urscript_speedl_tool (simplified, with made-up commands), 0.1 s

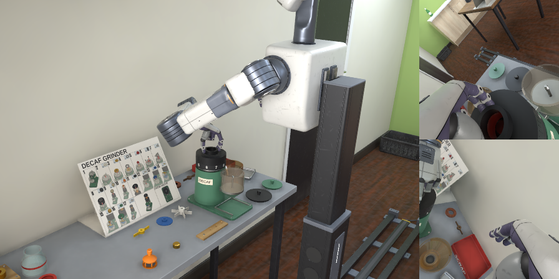R 200 566 1971, 0 100 0, -99 0 16, 96, tips 15 -12 123, 21 106 124, 4 106 125, -13 107 122, -28 104 102. L 27 712 1759, 0 100 0, -88 0 -48, 53, tips 16 -12 125, 24 -81 125, 6 -80 125, -10 -40 62, -20 -39 56. Base. Camera 961, 1 36 93, 100 -3 0

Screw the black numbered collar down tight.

right: speedl(in_tool([0.000, 0.000, 0.000, 0.00, 0.00, 0.00]), a=5)
right: rq_move(0)
right: set_thumb([0.000, 0.000, 0.000])
right: set_index([0.000, 0.000, 0.000])
right: set_middle([0.000, 0.000, 0.000])
right: set_ring([0.000, 0.000, 0.000])
right: set_little([0.000, 0.000, 0.000])
left: speedl(in_tool([-0.004, -0.003, -0.009, 0.08, -0.01, 1.36]), a=5)
left: rq_move(153)
left: set_thumb([0.000, 0.000, 0.000])
left: set_index([0.000, 0.000, 0.000])
left: set_middle([0.000, 0.000, 0.000])
left: set_ring([0.001, 0.001, -0.015])
left: set_little([0.000, 0.000, 0.000])
set_base([0.000, 0.000, 0.00])
